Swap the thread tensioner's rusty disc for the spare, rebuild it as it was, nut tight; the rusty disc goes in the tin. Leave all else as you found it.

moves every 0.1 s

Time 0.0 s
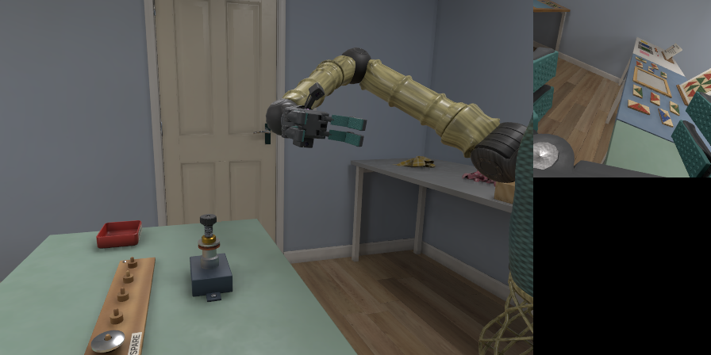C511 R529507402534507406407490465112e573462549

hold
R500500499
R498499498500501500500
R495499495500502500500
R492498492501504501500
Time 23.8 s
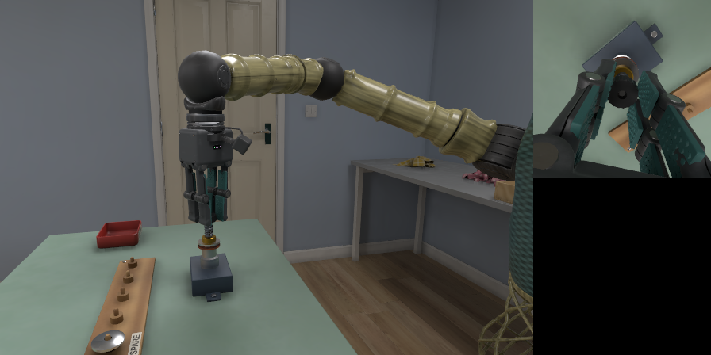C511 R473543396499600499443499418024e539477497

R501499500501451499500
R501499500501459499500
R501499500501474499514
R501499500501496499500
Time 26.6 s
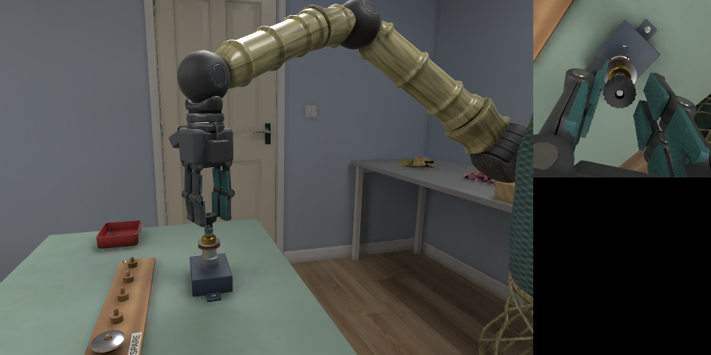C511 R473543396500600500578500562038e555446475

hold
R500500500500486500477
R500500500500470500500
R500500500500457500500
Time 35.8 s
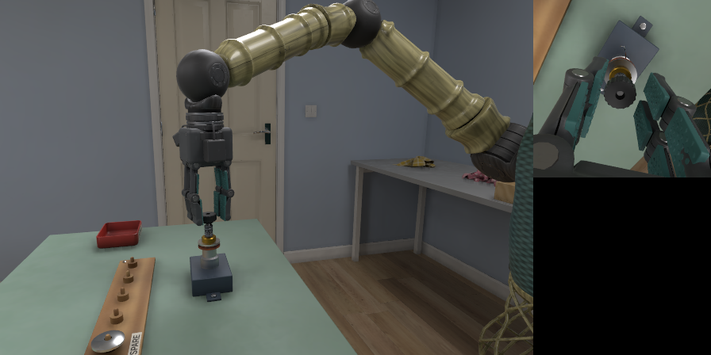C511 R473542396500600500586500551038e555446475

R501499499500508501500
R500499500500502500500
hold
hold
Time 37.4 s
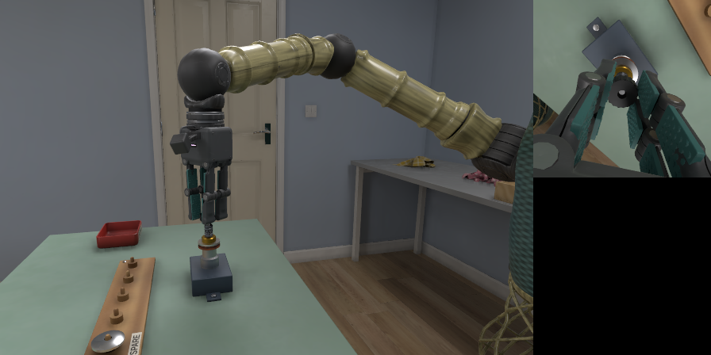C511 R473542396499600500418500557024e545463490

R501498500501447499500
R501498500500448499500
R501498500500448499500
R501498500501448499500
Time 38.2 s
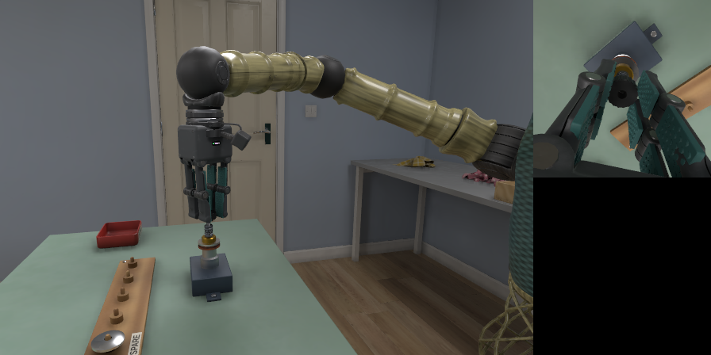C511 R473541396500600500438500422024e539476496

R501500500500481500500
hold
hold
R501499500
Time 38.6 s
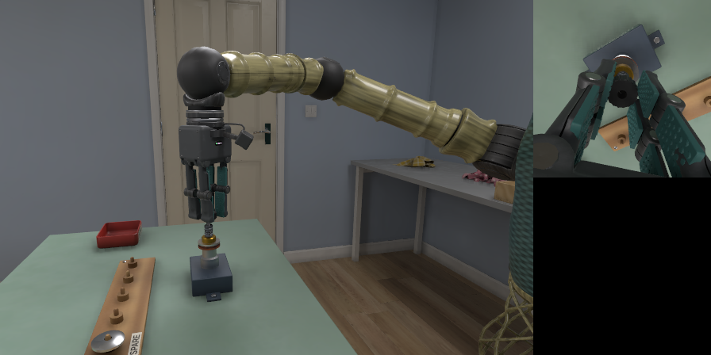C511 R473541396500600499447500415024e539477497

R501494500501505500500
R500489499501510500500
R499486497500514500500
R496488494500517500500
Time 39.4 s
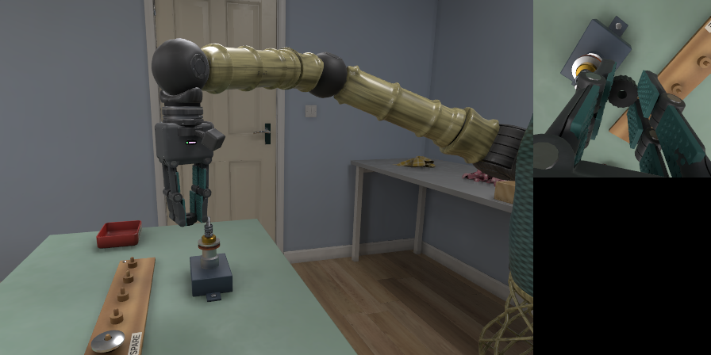C511 R465541386501600500415501447024e538476483

R473528467500519501500
R473530467500519501500
R476529470500519501500
R478528472500519501500
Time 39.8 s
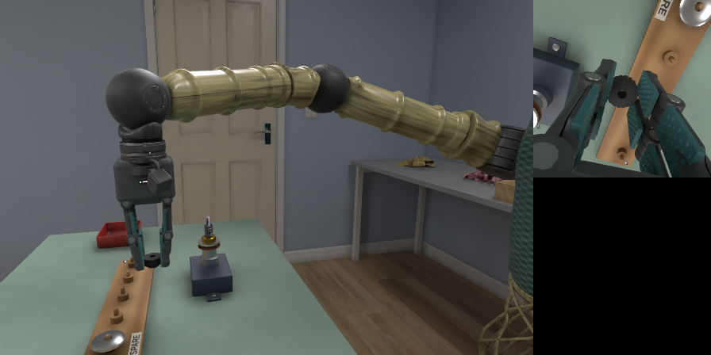C511 R453554372501600501403501474024e534486463

R482523477500519502500
R486519483500519502500
R491513490500516501500
R495509495500512501500
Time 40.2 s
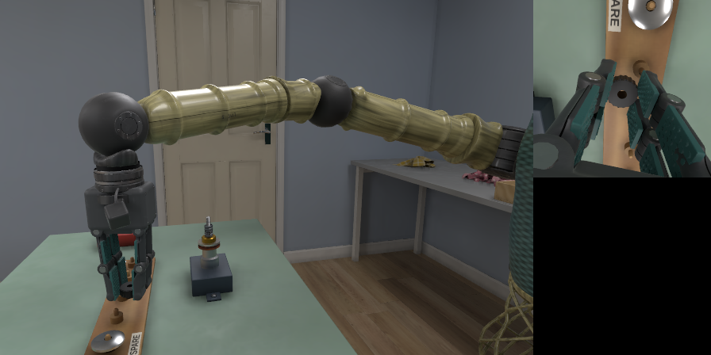C511 R448561366501600501400501500024e534494449

R499504498500506501500
hold
R500499500
hold
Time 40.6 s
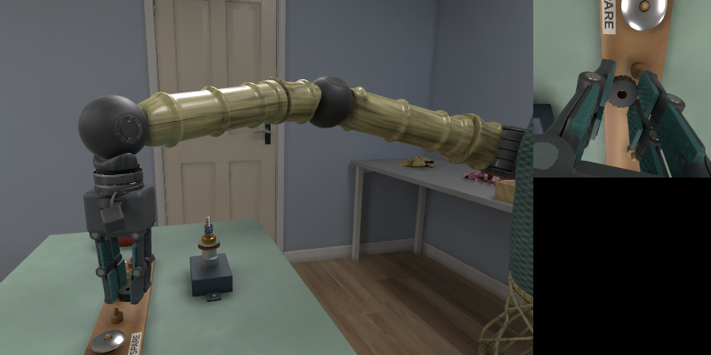C511 R447562365500600501400500503024e534494449

R499501498
R493501493
R488502488
R491504490500501500500
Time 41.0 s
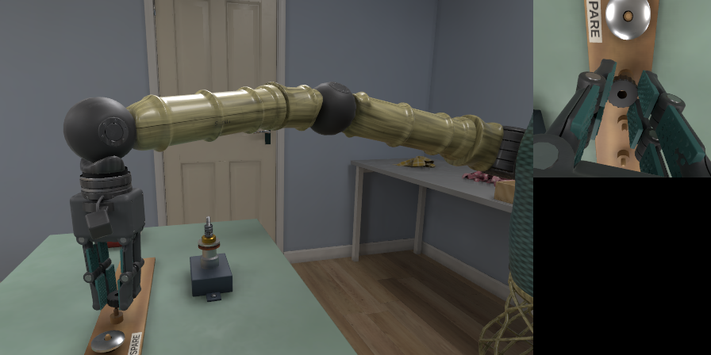C511 R445562363500600500400500503024e534498443

hold
R500503501
R501505501
R500508499
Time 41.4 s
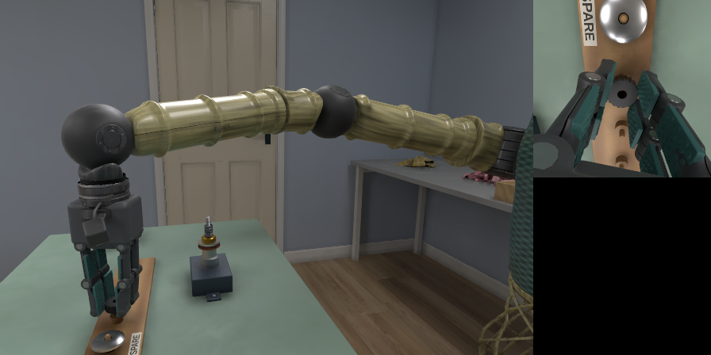C511 R444565362500600500400500504024e534500441

R500507500
hold
hold
hold
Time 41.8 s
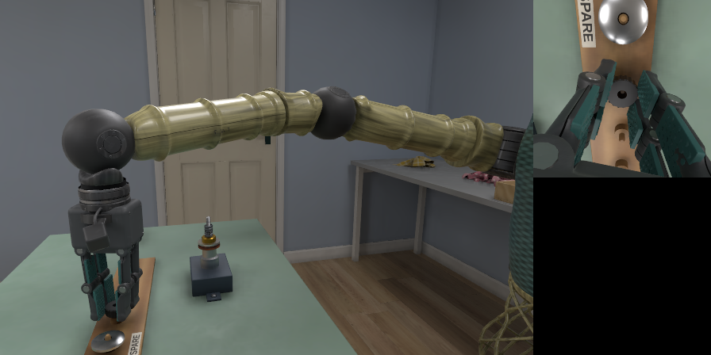C511 R444566362500600500400500504024e534501441

R500501499500500500517
hold
hold
hold
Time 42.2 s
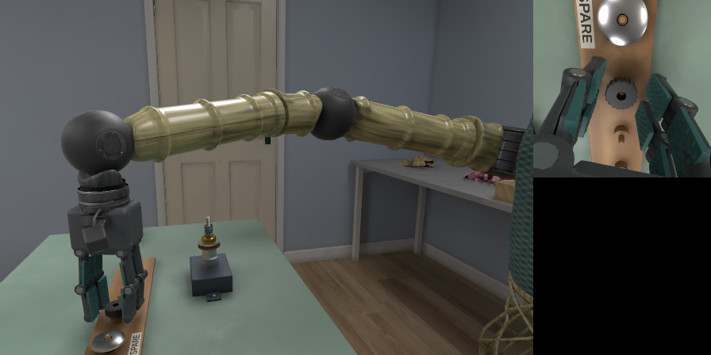C511 R444567362500600500400500504041e534501441

R501499501
R501497502498503501500
R501494503495508503500e498485521
R504491507493512505500
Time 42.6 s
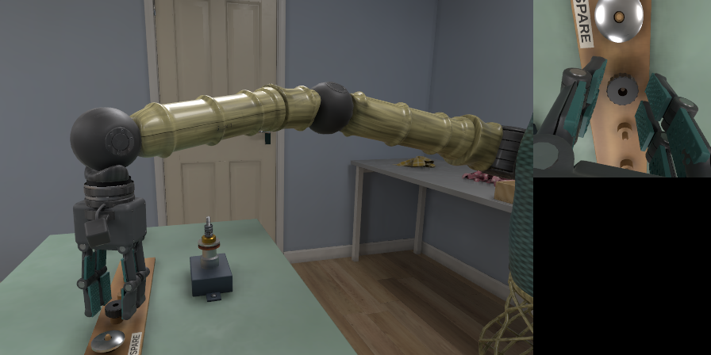C511 R444565363497600496401497512041e533498446

R508488511492514506500
R512486515491515506500
R515484519491515506500
R518482522490515506500
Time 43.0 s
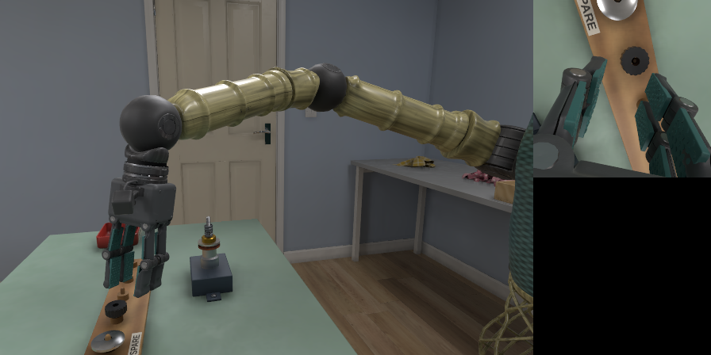C511 R450559370485598485407491535041e534485467

R521481523490516506491
R521482524491515505500
R522482524491515505500
R522483524491515505500e520468539
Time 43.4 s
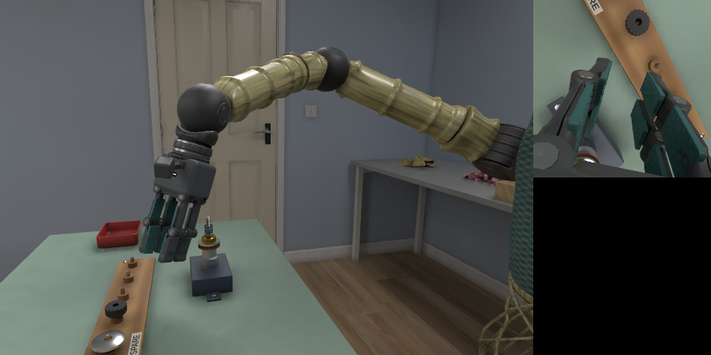C511 R458552379473594478417489555032e540472488

R522484523491515505500e522468534
R520486521491515505500e521472529
R517489520492515506500e521474525
R515492518492516506500
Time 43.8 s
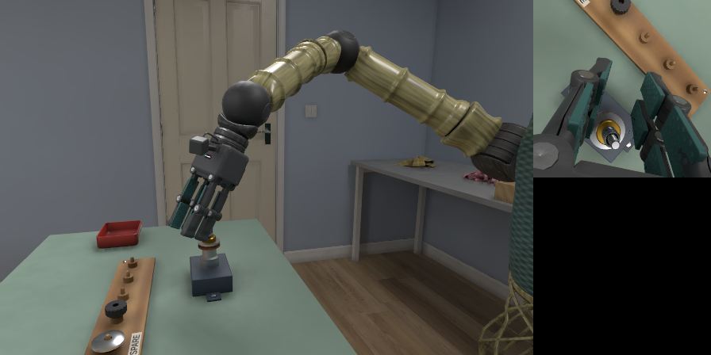C511 R467546390457586473435491575032e550458502

R513494514491516505500
R510497511491515505500
R507501509492515506500
R504503506493513505500
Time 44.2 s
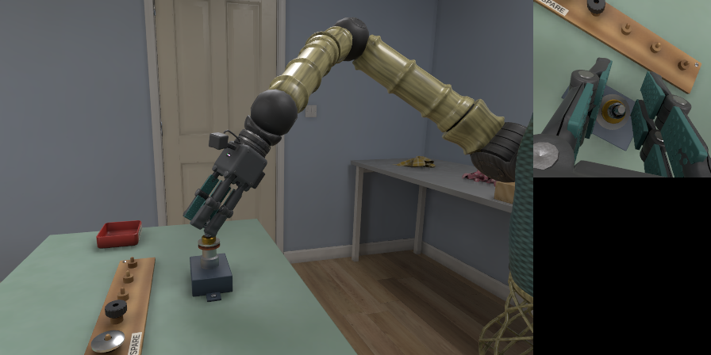C511 R471546395444579474454497589032e557449504

R503503502494510504500
R501502501497506502500
hold
hold
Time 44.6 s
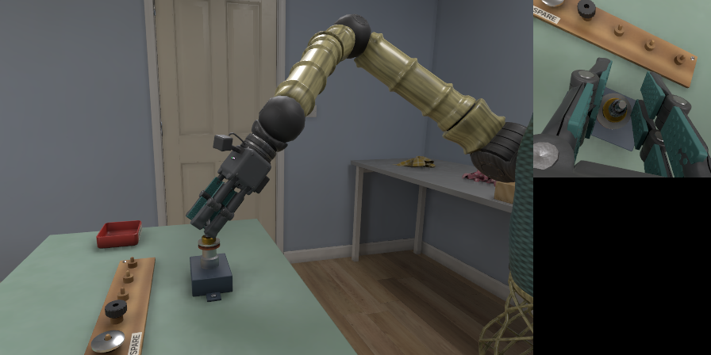C511 R472546395440576475461500592032e558448504

hold
R500501501500500500491
R500501501500500500477
hold
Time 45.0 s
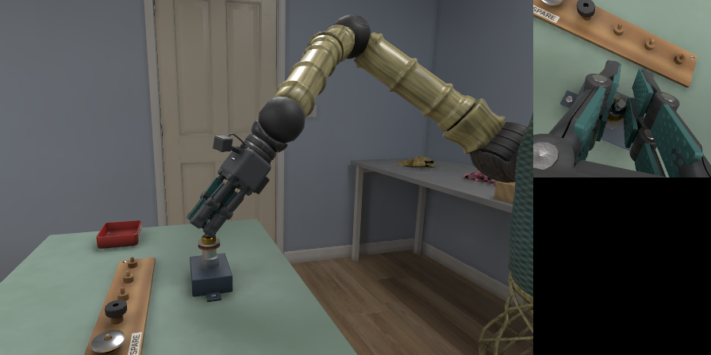C511 R471547396440576475461500592014e558448504

hold
hold
R500499500
R500495500
R500488500
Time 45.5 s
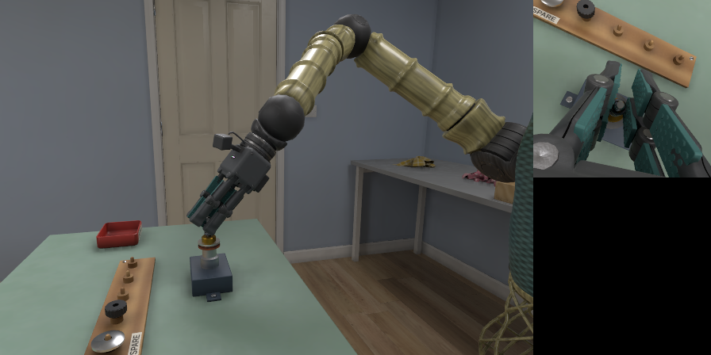C511 R471545396440576475461500592014e558448504

R500479500
R500474499
R500476499
R499483498500499500500
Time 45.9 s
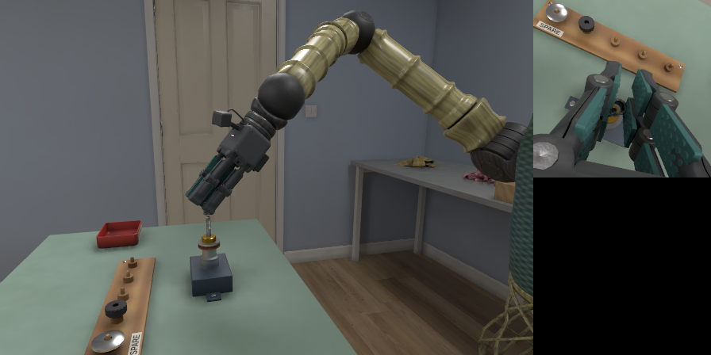C511 R471535396440576475461500592014e561445506

R493492495
R487502491
R479513484
R473521479
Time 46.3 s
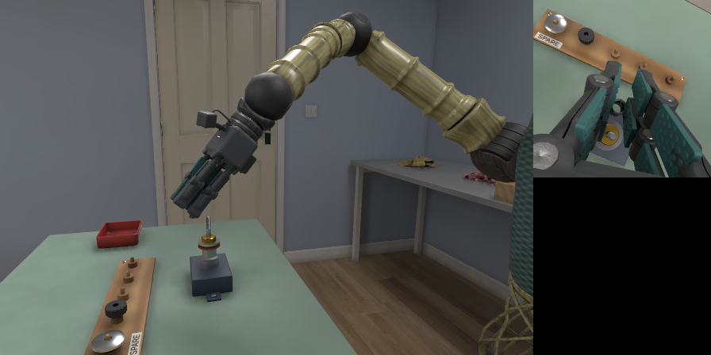C511 R464538391441576474460500592014e558447501

R469526478
R468529477
R470529479500499501500
R473528481
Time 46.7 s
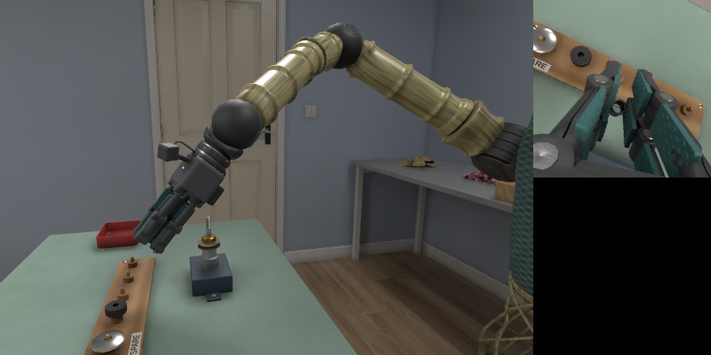C511 R452549382441577474460500591014e548457488

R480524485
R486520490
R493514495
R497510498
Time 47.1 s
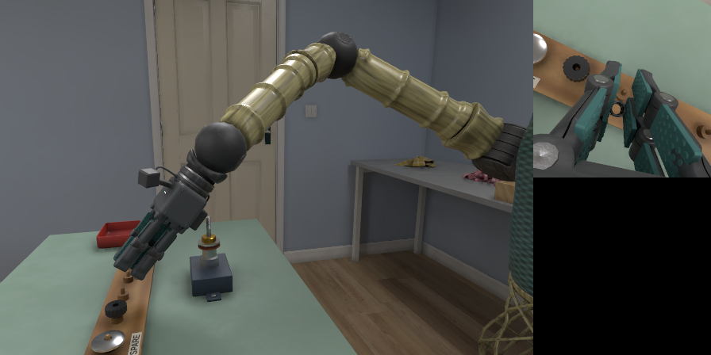C511 R445558377441576474459500591014e543464481

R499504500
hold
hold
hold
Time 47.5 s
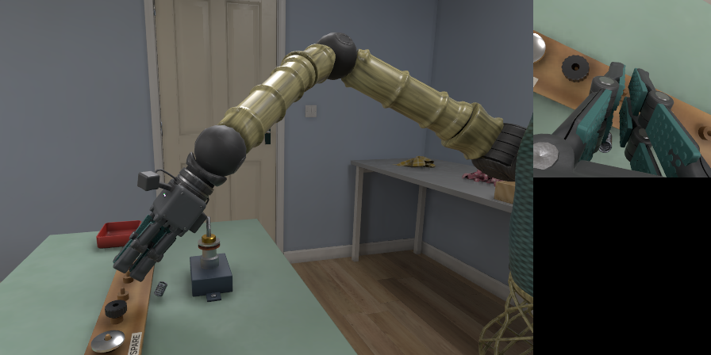C511 R445559377440576474459500591008e543464481

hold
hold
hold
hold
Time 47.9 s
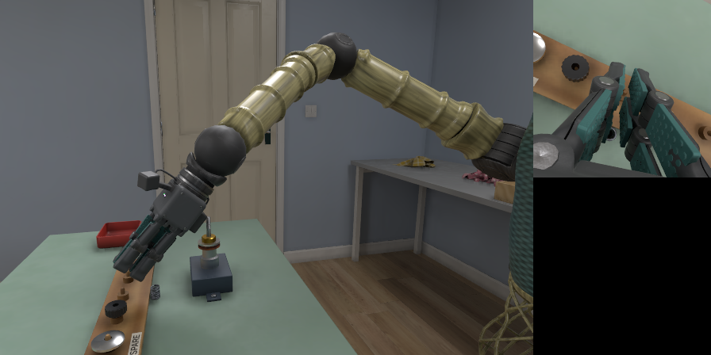C511 R445559377440576474459500591008e543464481

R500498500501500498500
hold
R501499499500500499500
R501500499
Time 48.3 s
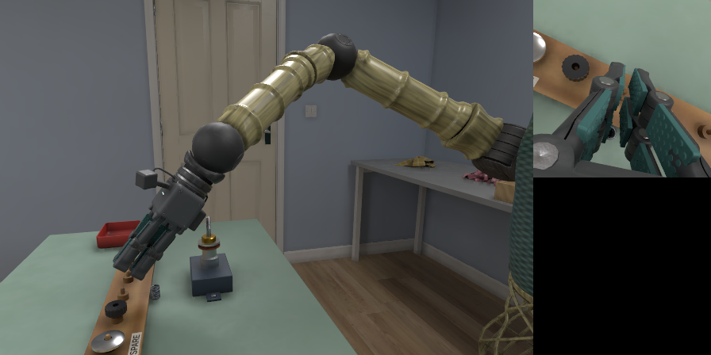C511 R445558377442577474459500591008e543465481

hold
R500500500500500500524
R501498500501501497500
R502496501503502493500
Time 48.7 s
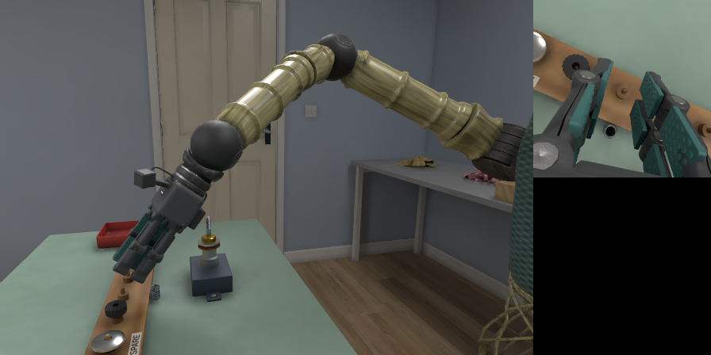C511 R445558378444579476460500592032e543465481

R506498502505502488500
R510502504506503485500
R514505507506504484500
R517509508506503484500
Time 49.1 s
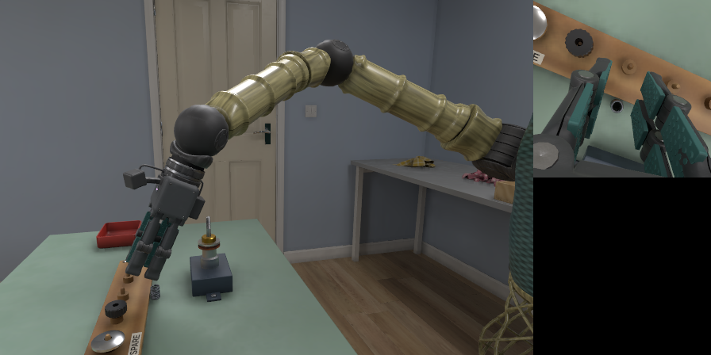C511 R450559380462591485465501594032e541469480

R518511508506503483500
R515511508506504483500
R512510506507504483500
R509507503507503484500
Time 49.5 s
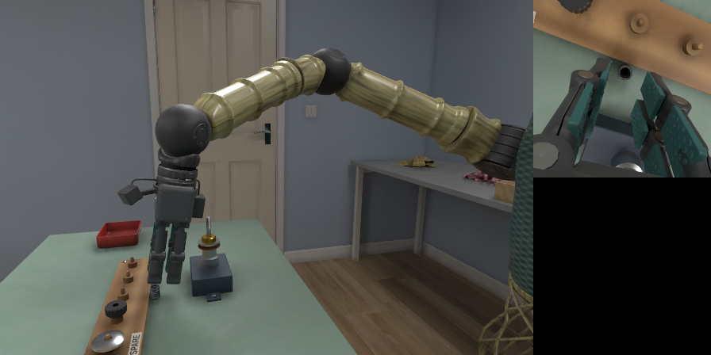C511 R456564383486599495469501595032e538474477

R505505501505503486500
R501504500504503489500
R500502500503501493500
R500500499
